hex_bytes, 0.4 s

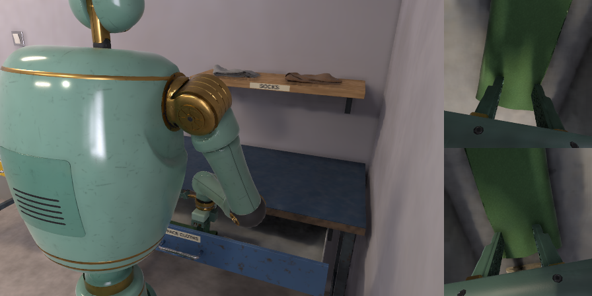R -53 724 1001, -5 100 2, 37 0 93, 41. L -217 723 1067, 4 100 -3, -37 -1 -93, 41. Base. Camera 1390, 1 36 93, 100 -2 0

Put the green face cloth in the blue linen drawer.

7FB805826800800800A058017FE82F800800800A18800800800
